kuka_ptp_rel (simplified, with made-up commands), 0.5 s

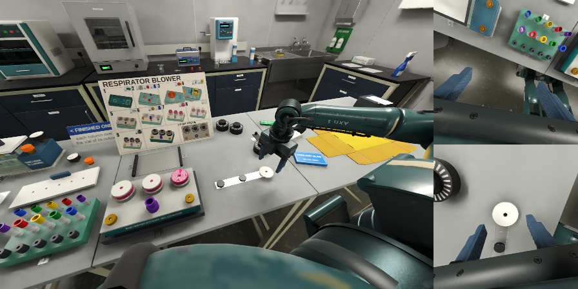R joints 97 85 -105 123 -94 83 -63, 344 -371 71, 0 0 -100, -98 -18 0, 68. L joints -7 114 18 104 116 -93 20, 373 424 265, 0 0 -100, 0 -100 0, 110. Torso joints 392. Base. Head -26 41. Camera 105 -37 477, 68 -33 -66, -43 -90 0

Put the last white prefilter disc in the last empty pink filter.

R: PTP_REL {A1 -1.93, A2 0.41, A3 -1.13, A4 -0.57, A5 -1.72, A6 -2.80, A7 -1.03}
L: PTP_REL {A1 0.11, A2 -0.04, A3 -0.03, A4 0.07, A5 -0.01, A6 -0.05, A7 0.05}
